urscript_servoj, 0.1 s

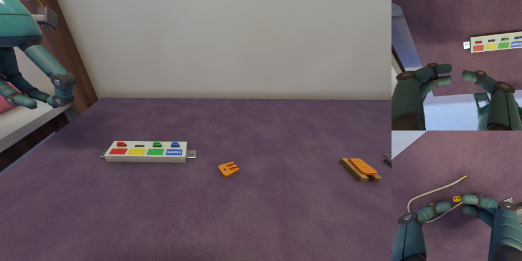R joints -7 89 -6 108 -98 68 134, 294 -513 7, 0 0 -100, 45 89 0, 18, tips 0 -19 129, 12 17 131, -12 17 131. L joints 76 71 -63 115 -91 87 -40, 415 240 132, -1 0 -100, -17 -98 0, 16, tips 0 17 130, 12 -16 130, -12 -16 130. Torso joints 475. Base. Head 0 36. Camera 195 0 242, 81 0 -59, 0 -100 0
servoj([-0.1290, 1.5491, -0.1020, 1.8814, -1.7075, 1.1906, 2.3362]) # right
rq_move(218) # right
set_thumb([0.000, -0.019, 0.129]) # right
set_index([0.012, 0.017, 0.131]) # right
set_middle([-0.012, 0.017, 0.131]) # right
servoj([1.3302, 1.2464, -1.1076, 2.0097, -1.5801, 1.5244, -0.6916]) # left
rq_move(222) # left
set_thumb([0.000, 0.017, 0.130]) # left
set_index([0.012, -0.016, 0.130]) # left
set_middle([-0.012, -0.016, 0.130]) # left
set_torso([0.475])
set_base([0.000, 0.000, 0.0000])
set_head([0.0008, 0.6287])

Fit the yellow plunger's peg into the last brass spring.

servoj([-0.1166, 1.5371, -0.1186, 1.8752, -1.7196, 1.1893, 2.3319]) # right
set_thumb([0.000, -0.018, 0.129]) # right
set_middle([-0.012, 0.017, 0.130]) # right
set_middle([-0.012, -0.015, 0.130]) # left
set_head([-0.0001, 0.6261])
